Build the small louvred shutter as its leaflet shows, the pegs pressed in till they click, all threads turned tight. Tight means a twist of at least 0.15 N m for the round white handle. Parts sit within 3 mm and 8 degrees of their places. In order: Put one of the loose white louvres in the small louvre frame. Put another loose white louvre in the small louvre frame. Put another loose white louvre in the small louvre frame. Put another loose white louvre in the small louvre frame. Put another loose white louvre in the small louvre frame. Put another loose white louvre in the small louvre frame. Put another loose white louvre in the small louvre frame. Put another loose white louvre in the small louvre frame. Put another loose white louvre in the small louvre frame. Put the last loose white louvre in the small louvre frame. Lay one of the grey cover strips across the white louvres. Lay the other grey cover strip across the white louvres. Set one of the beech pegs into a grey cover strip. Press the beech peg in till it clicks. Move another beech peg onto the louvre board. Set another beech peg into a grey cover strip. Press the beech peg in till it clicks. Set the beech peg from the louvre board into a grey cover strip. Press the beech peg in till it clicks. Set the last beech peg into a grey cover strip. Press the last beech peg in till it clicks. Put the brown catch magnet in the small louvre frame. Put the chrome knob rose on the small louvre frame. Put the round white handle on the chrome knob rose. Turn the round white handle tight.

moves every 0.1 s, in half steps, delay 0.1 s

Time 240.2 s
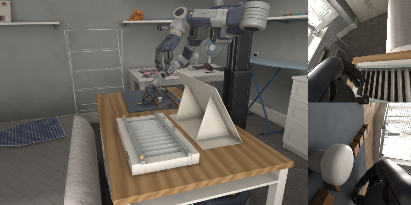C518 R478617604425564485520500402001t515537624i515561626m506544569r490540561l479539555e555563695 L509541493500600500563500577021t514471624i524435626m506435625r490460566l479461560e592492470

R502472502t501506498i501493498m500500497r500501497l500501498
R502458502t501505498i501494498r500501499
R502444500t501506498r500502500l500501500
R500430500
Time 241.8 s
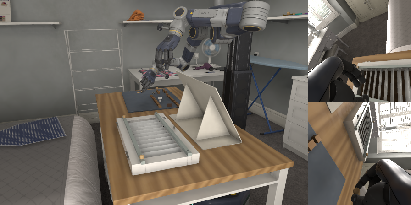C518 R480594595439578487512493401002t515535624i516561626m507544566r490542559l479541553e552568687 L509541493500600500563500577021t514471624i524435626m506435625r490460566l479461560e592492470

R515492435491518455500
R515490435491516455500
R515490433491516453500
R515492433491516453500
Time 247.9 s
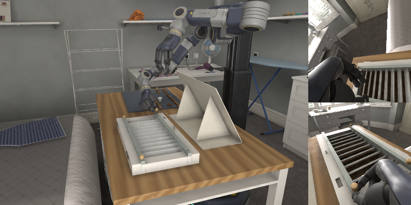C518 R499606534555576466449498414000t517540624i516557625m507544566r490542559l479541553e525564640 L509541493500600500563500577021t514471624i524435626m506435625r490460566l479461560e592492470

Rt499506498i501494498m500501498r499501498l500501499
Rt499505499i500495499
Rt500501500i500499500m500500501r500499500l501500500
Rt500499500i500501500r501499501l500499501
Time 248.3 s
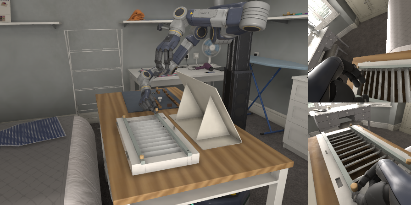C518 R499606534555576466449498414000t517540624i516556625m507545565r490543558l478541553e525564640 L509541493500600500563500577021t514471624i524435626m506435625r490460566l479461560e592492470

Rt500497500i500503500
Rt500496500i500503500
Rt500495500i500504500
Rt498488501i499506500m500500502r500500502l501499502
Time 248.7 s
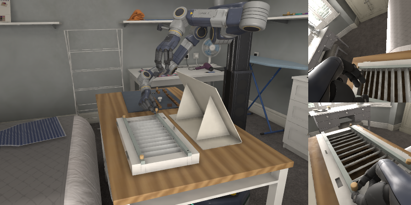C518 R499606534555576466449498414000t518539623i516559625m507544566r491542559l478540553e525564640 L509541493500600500563500577021t514471624i524435626m506435625r490460566l479461560e592492470

Rt497486501i499506500l501499504
Rt498493500m500500502
Rt499498500m499500502r499500502l500500504
R502494502t500501500l500500502
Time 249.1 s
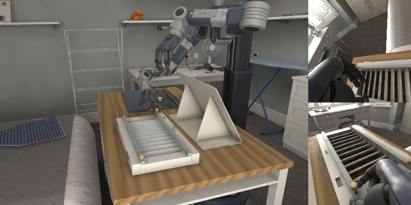C518 R499607534555576466449499414014t515526624i515566625m507544568r491542561l479539557e525564640 L509541493500600500563500577021t514471624i524435626m506435625r490460566l479461560e592492470

R503474504500498502500m500500502r500500502l500500502
R501454504501494506500m500500502r500500502
R500456502500482514500m500500502r500500502
R500470502501468522500m500500502r500500502
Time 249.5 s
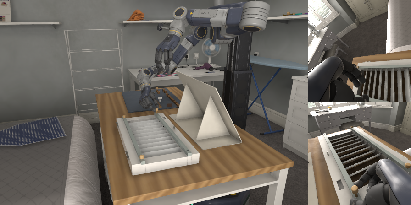C518 R499602535554578467451498413014t515527624i515566625m506544571r490542563l479539559e524563641 L509541493500600500563500577021t514471624i524435626m506435625r490460566l479461560e592492470

R502482502502462526500m500500502
R502486502500462526500m500500502r500499501
R503488504500462528500r500499501
R503490504500462528500m500500501
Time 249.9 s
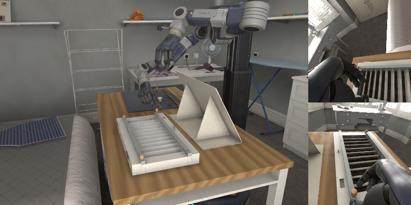C518 R499597535545587481476492403014t515527624i515566625m506544573r490541565l479539560e519558637 L509541493500600500563500577021t514471624i524435626m506435625r490460566l479461560e592492470

R503490504500462528500
R503492506500462526500e481472482
R503492506502462526500
R503492504502462528500
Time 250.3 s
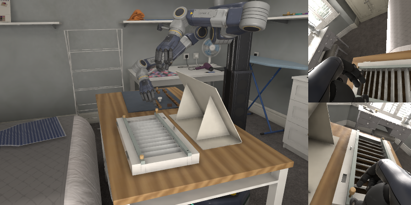C518 R498596536529595493508490401014t515527624i515566625m506544574r490540566l479539560e515552633 L509541493500600500563500577021t514471624i524435626m506435625r490460566l479461560e592492470

R505492503500462528500
R505494505500464526500
R503494506499468524500
R503496506501474520500
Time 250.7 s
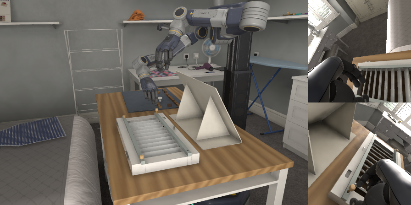C518 R498595537510600499537495407014t515527624i515566625m506544574r490540566l479539560e513548630 L509541493500600500563500577021t514471624i524435626m506435625r490460566l479461560e592492470

R503496504501486510500
R503498504500496502500
hold
hold
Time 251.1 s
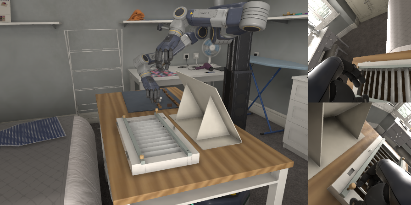C518 R498594537501600500549500413014t515527624i515566625m506544574r490540566l479539560e513546629 L509541493500600500563500577021t514471624i524435626m506435625r490460566l479461560e592492470

R511510490
R517522479500500502500
R517526479
R512524488
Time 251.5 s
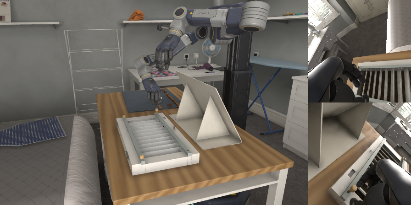C518 R499597535500600500549500413014t515527624i515566625m506544574r490540566l479539560e514547626 L509541493500600500563500577021t514471624i524435626m506435625r490460566l479461560e592492470

R507520495
R502516502
R503508504
hold
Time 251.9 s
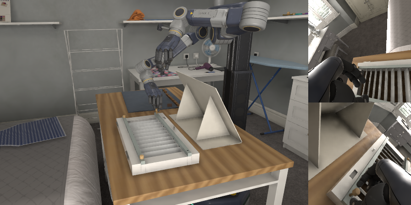C518 R501602533500600501549500413014t515527624i515566625m506544574r490540566l479539560e515548625 L509541493500600500563500577021t514471624i524435626m506435625r490460566l479461560e592492470

hold
Rt500504500i500498500
Ri500497500
Rt500504500
Rt500504500i500497500
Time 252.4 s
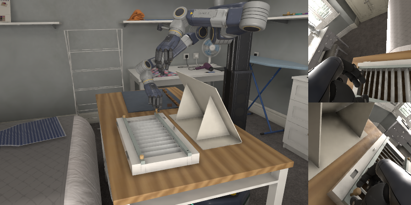C518 R501602533500600500549500413010t515530624i515565625m506544574r490540566l479539560e515548625 L509541493500600500563500577021t514471624i524435626m506435625r490460566l479461560e592492470

Ri500497500
Rt499504500i500497500
Rt499504500i500496500
Rt500504500i500496500
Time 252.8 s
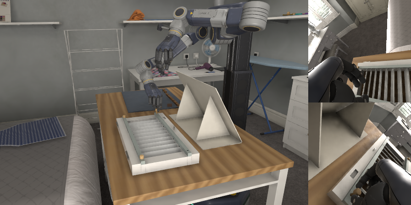C518 R501602533500600500549500413004t515533624i515562625m506544574r490540566l479539560e515548625 L509541493500600500563500577021t514471624i524435626m506435625r490460566l479461560e592492470

Rt501502499i501497499
Rt501507497i501493497m500500498r500500498l500500498
Rt502512496i502489496m500500497r500500497l501500497
Rt501512496m500500497r500500497
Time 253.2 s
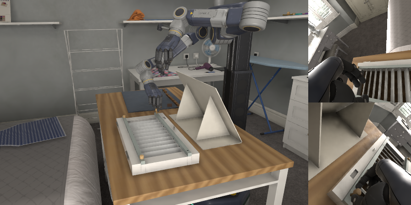C518 R501602533500600500549500413003t515534624i516560625m506544574r490540565l478539559e515548625 L509541493500600500563500577021t514471624i524435626m506435625r490460566l479461560e592492470

Rm500500497r500500497l501501497
R501498504m500500497r500500497
R501498508m500500497r500500497l500500498
Rm500500497r500500497l500500498
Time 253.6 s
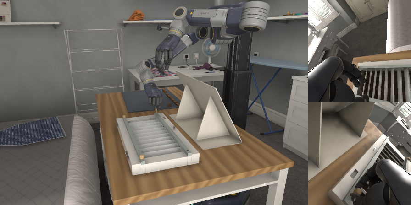C518 R501602533500600500549500413002t515536624i516560625m507544569r490540561l479540555e515548625 L509541493500600500563500577021t514471624i524435626m506435625r490460566l479461560e592492470

hold
R500500502m500500497r500501497l500501498
R500504502
R502506502m500500497l500501498
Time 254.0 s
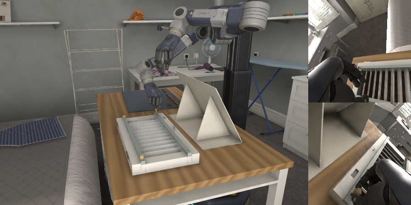C518 R500602534500600500549500413002t515536624i516560625m507544566r490541558l479540553e515549625 L509541493500600500563500577021t514471624i524435626m506435625r490460566l479461560e592492470

R503506504m500501498r499501499
R503506504
R501504504
R502502502
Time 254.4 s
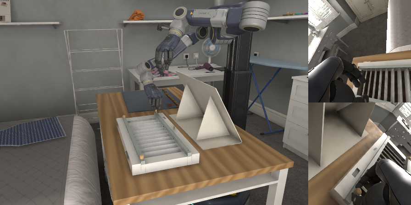C518 R501604534500600500549500413002t515536624i516560625m507545563r490542556l478541551e516549625 L509541493500600500563500577021t514471624i524435626m506435625r490460566l479461560e592492470

hold
hold
hold
R500498502
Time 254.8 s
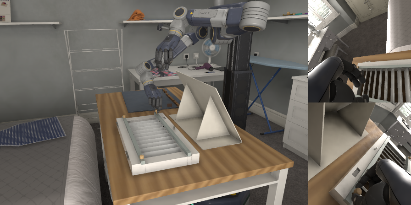C518 R501604534500600500549500413002t515536624i516560625m507545563r490542556l478541551e516549625 L509541493500600500563500577021t514471624i524435626m506435625r490460566l479461560e592492470

R502496502
hold
R502498500
R502500500
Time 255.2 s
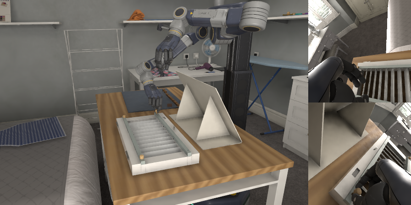C518 R501604534500600500549500413002t515536624i516560625m507545563r490542556l478541551e516549625 L509541493500600500563500577021t514471624i524435626m506435625r490460566l479461560e592492470

R502502500
hold
R503504504
Re496496503
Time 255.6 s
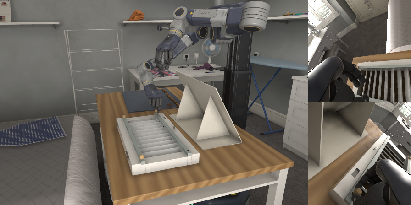C518 R501604533500600500549500413002t515536624i516560625m507545563r490542556l478541551e516549624 L509541493500600500563500577021t514471624i524435626m506435625r490460566l479461560e592492470

R501504506
hold
hold
Rt502508498i501492498r500501500
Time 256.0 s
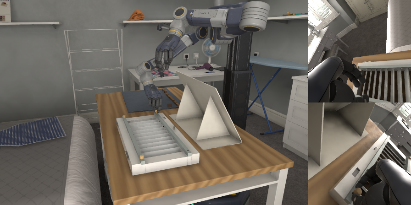C518 R500604533500600500549500413002t515536624i516560625m507545563r490542556l478541551e515549625 L509541493500600500563500577021t514471624i524435626m506435625r490460566l479461560e592492470

Rt500503499i500497499
Rt500499500i500501500r500499500
Rt500498500i500502500r500499500
Rt500497500i500503500
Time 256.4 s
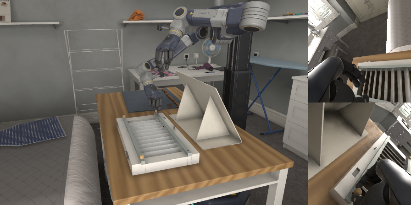C518 R500604533500600500549500413003t515535624i516561625m507545563r490542556l478541551e515549625 L509541493500600500563500577021t514471624i524435626m506435625r490460566l479461560e592492470

hold
hold
Rt500497500m500500503r500499502l501498502
Rt500497500m500499506r500499506l500498505
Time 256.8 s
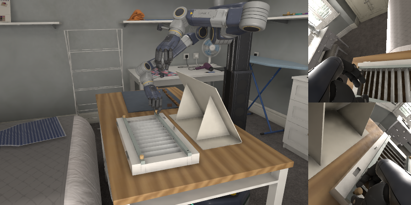C518 R500605534500600500549500413008t515532624i516564625m507545563r490541556l478541551e515549625 L509541493500600500563500577021t514471624i524435626m506435625r490460566l479461560e592492470

R502496502i499501500m500499504l500498505
R502490502t500498500m500499506
R502476502m500499505r500500502l501500502
R501466504m499500505r500500502l501500502
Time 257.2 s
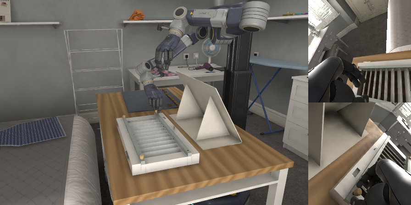C518 R501603534500600500549500413011t515529624i515565625m507543571r490540562l478539557e515548625 L509541493500600500563500577021t514471624i524435626m506435625r490460566l479461560e592492470

R492478517r500500502
R486494530r500500502l500500502
R491504523m500500501r500500502
R497508508
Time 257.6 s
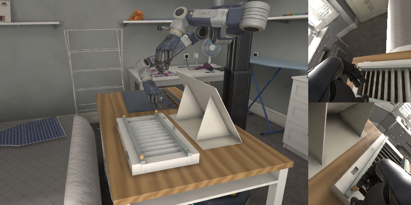C518 R498600537500600500549500413011t515529624i515566625m506544574r490540565l479539559e514548628 L509541493500600500563500577021t514471624i524435626m506435625r490460566l479461560e592492470

R500510502
R501514504500500500500t500500501
R501518504
R499520504i499503501
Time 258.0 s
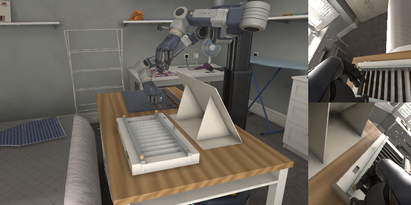C518 R499601538501600499549499413010t515528624i516563624m506543574r490540566l478539559e514549629 L510541493500600500563500577021t514471624i524435626m506435625r490460566l479461560e592492470

R499522504i499504502
R499524504i499505502
R499522504i499505502
R499522506
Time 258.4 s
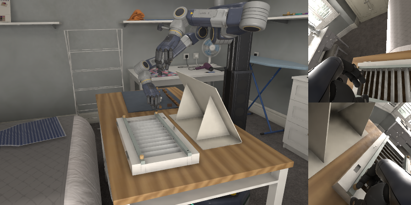C518 R498603538501600499549499413010t515528625i516563625m506543574r490540566l478539559e515550628 L509541493500600500563500577021t514471624i524435626m506435625r490460566l479461560e592492470

Ri498506502
Ri498507502
Ri498507501
Ri498508501
